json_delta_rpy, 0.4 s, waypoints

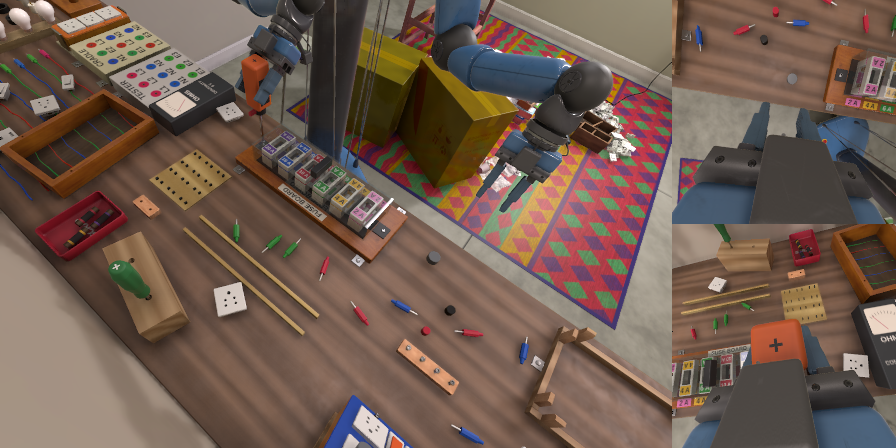R 408 -119 1045, 66 -37 -65, -50 -87 -1, 46. L 556 407 1030, 37 -21 -91, -49 -87 0, 40. Base. Camera 1002 107 1529, -53 1 -85, -16 98 11

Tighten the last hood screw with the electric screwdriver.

{"right": {"position": {"x": 1.3, "y": -0.5, "z": -13.7}, "rotation": {"roll": -0.1, "pitch": 0.5, "yaw": 0.5}, "grip": 0.39}, "left": {"position": {"x": -0.8, "y": 0.3, "z": -0.5}, "rotation": {"roll": 0.0, "pitch": 0.0, "yaw": -0.1}}, "base": {"forward": 0.1, "left": 0.1, "turn_left": 0.0}}
